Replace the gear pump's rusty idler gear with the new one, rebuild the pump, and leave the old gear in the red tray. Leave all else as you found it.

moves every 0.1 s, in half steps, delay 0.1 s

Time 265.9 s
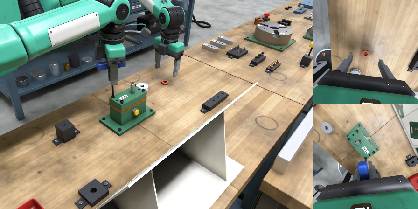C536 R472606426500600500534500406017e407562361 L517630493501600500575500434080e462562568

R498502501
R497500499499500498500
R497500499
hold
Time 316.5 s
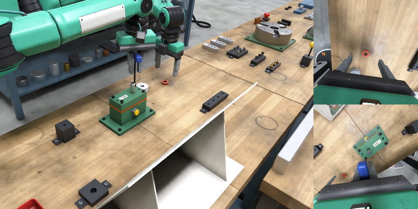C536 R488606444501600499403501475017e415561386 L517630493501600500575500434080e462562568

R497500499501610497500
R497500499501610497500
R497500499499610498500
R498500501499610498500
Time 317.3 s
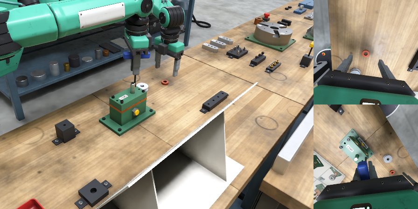C536 R488606444500600499480501598017e415557387 L517630493501600500575500434080e462562568

R497500499499608498500
R497500499499608498500
R497500499499610498500
R497500499499610498500
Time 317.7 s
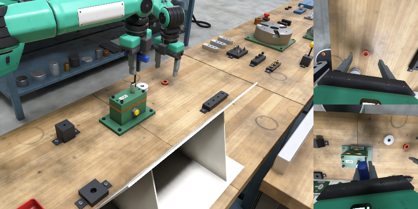C536 R488606444500600499557500582017e414554387 L517630493501600500575500434080e462562568

R497500499499610498500
R497500499500610500500
R497500499500606500500
R497500499500590500500
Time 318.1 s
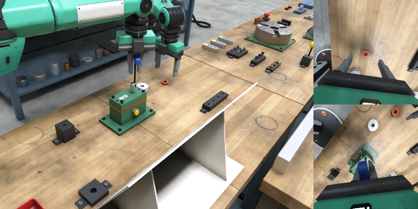C536 R488606444501600500599500515017e413551388 L517630493501600500575500434080e462562568

R497500499497572499500
R497492499498540501500
R497486499500510500500
R497484497500476500500
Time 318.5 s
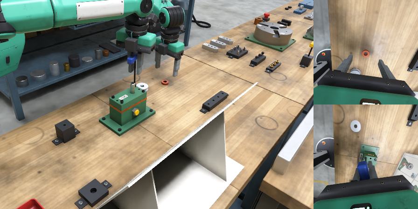C536 R488606444500600499593500464017e413549389 L517630493501600500575500434080e462562568

R495490497500446500500
R496494499500418500500
R498498501500400500500
R497498499500392500500
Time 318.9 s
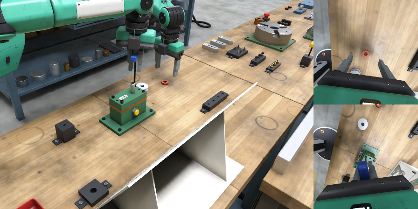C536 R488604444500600499600500498017e413550389 L517630493501600500575500434080e462562568

R496498499500392500500
R497496499500390500500
R497498499500390500500
R496498499500390500500
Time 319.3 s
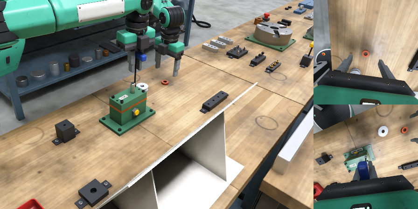C536 R488604444500600499571501571017e414553388 L517630493501600500575500434080e462562568

R496498499500390500500
R497498499500392500500
R497498499500390500500
R497498499500390500500
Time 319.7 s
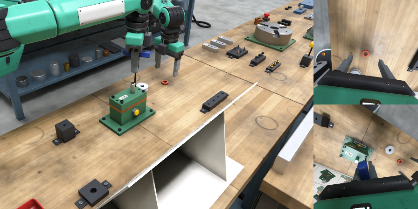C536 R488604444501600499498501600017e414556387 L517630493501600500575500434080e462562568

R496498499500392500500
R496498501500392500500
R497496499500390500500
R497498499501390502500
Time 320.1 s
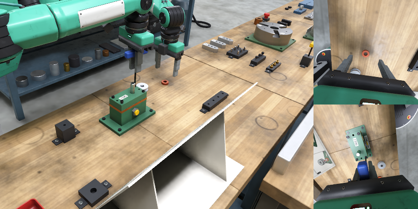C536 R488604444501600499426502567017e415558386 L517630493501600500575500434080e462562568

R497498499501390502500
R496498499500392500500
R496498499500390500500
R496498499500390500500
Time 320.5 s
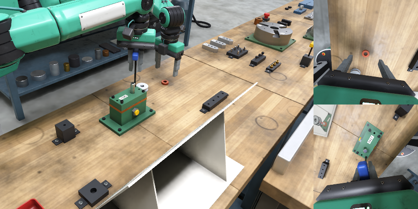C536 R488604444501600500400501492017e415560386 L517630493501600500575500434080e462562568

R498498501500390500500
R497498499500392500500
R496498499498392501500
R496496499500390500500
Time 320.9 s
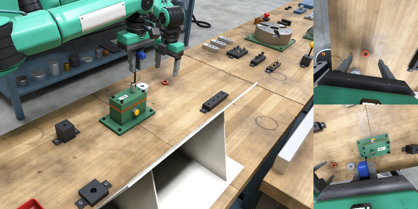C536 R488604444500600500437500423017e416562386 L517630493501600500575500434080e462562568

R496496501500392500500
R497500499500408500500
R497504499500428500500
R497506499500460500500
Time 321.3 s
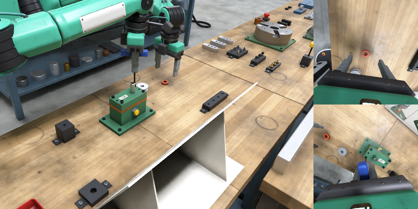C536 R488604444500600500507500400017e416563386 L517630493501600500575500434080e462562568

R496506499500486500500
R496506499
R497504499
R497502499
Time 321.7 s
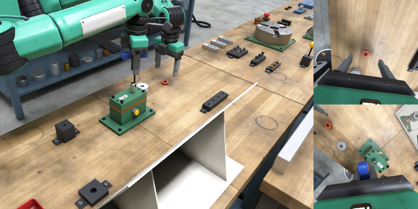C536 R488606444500600500525499403017e416565386 L517630493501600500575500434080e462562568

hold
hold
R496500499499526498500
R496500499499556498500
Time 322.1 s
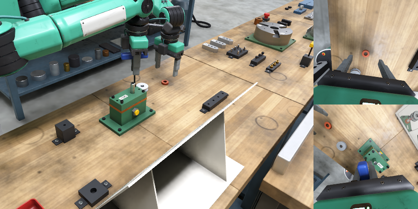C536 R488606444500600500523500403017e416565386 L517630493501600500575500434080e462562568

R497500499500582500500
R497500499500600500500
R497500499500608500500
R497500499501610497500
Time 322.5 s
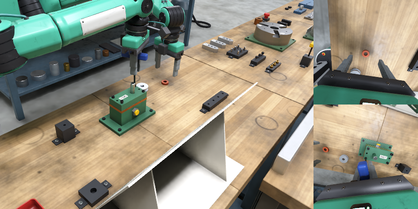C536 R488606444500600499460499408017e416564386 L517630493501600500575500434080e462562568

R497500499501610497500
R497500499500608500500
R497500499500608500500
R497500499499610498500
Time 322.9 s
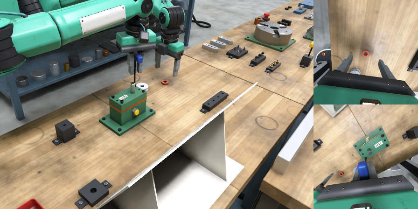C536 R488606444500600499406500466017e416563386 L517630493501600500575500434080e462562568

R497500499499610498500e497486505
R497500499499610498500
R498500501499610498500
R498500501499608498500
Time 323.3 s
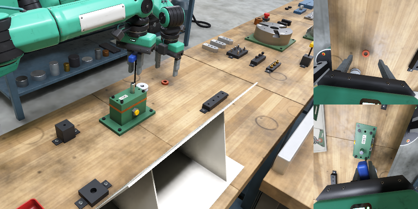C536 R488606444500600499410501544017e415560386 L517630493501600500575500434080e462562568

R497500499501610497500
R497500499501608497500
R497500499499610498500
R498500501497610499500
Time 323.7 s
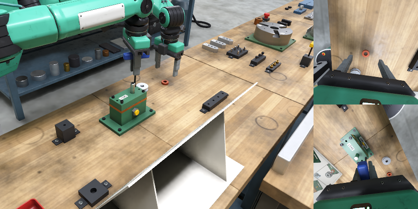C536 R488606444500600500470500595017e415558386 L517630493501600500575500434080e462562568

R497500499499610498500
R497500499499610498500
R497500499499610498500
R497500499499610498500
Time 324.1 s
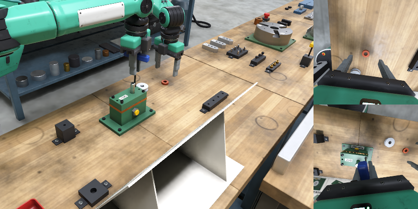C536 R488606444500600499548500587017e414556387 L517630493501600500575500434080e462562568

R497500499499610498500
R497500499500608500500
R497500499500608500500
R497500499499606498500
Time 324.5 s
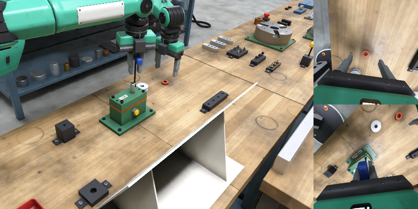C536 R488606444500600500597500525017e413553387 L517630493501600500575500434080e462562568

R497500499499592498500
R497500499500572500500
R497492499500540500500
R497486499500510500500
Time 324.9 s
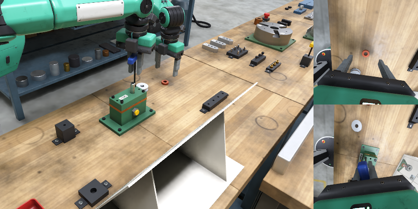C536 R488606444500600500594499465017e413550388 L517630493501600500575500434080e462562568

R497484499500474500500
R496490499500444500500
R496494499500418500500
R497496499500400500500
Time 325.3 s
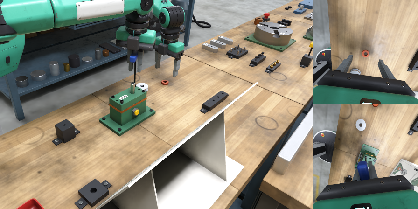C536 R488604444500600500599500490017e413550389 L517630493501600500575500434080e462562568

R497498499500392500500
R497498499499392498500
R496498499499392498500
R496498499500390500500
